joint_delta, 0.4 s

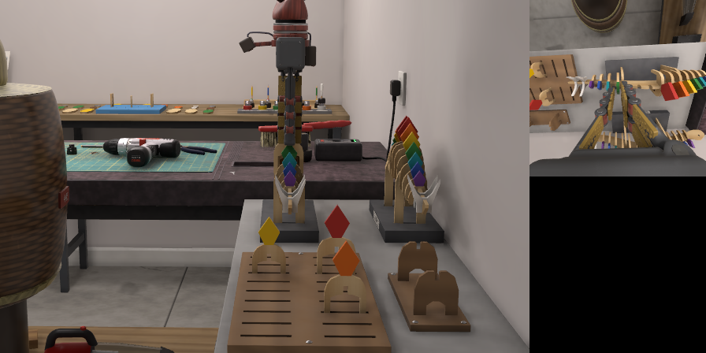R joints -14 24 30 89 -1 37 17, 596 140 180, 0 -1 -100, 4 100 -1, 13. Torso joints 414. Camera 527 -1311 382, 2 98 -19, 100 -2 0

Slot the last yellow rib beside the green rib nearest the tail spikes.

R561456502536500507439505
